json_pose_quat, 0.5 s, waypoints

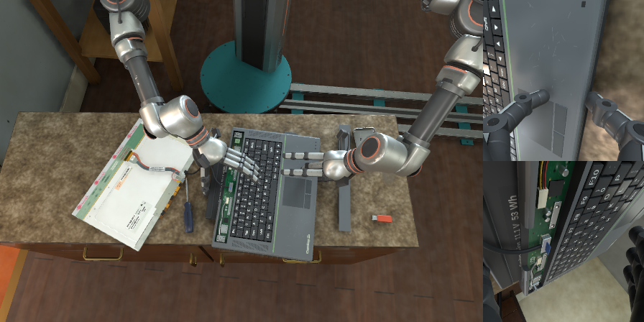R 612 304 704, 19 71 -68, -59 64 50, 126, tips 0 -87 139, 23 74 147, 0 74 146, -23 74 146. L 477 486 687, 17 -46 -87, -33 81 -49, 36, tips 0 32 146, 23 -102 130, 0 -22 147, -23 -101 131. Base. Camera 840 472 1568, -32 -19 -93, -50 86 -1
{"right": {"position": [0.612, 0.304, 0.704], "rotation": [0.208, -0.252, 0.880, 0.344], "gripper": 0.126, "thumb": [0.000, -0.087, 0.139], "index": [0.023, 0.074, 0.147], "middle": [0.000, 0.074, 0.146], "ring": [-0.023, 0.074, 0.146]}, "left": {"position": [0.477, 0.486, 0.687], "rotation": [0.041, -0.182, 0.951, -0.248], "gripper": 0.036, "thumb": [0.000, 0.032, 0.146], "index": [0.023, -0.102, 0.130], "middle": [0.000, -0.022, 0.147], "ring": [-0.023, -0.101, 0.131]}, "base": [0.000, 0.000, 0.000]}

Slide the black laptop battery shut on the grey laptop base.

{"right": {"position": [0.608, 0.300, 0.704], "rotation": [0.197, -0.260, 0.872, 0.366], "gripper": 0.099, "thumb": [0.000, -0.042, 0.153], "ring": [-0.023, 0.074, 0.147]}, "left": {"position": [0.478, 0.485, 0.686], "rotation": [0.048, -0.182, 0.948, -0.259], "gripper": 0.006, "thumb": [0.000, 0.000, 0.137], "index": [0.023, -0.103, 0.129], "middle": [0.000, -0.023, 0.147], "ring": [-0.023, -0.103, 0.129]}}
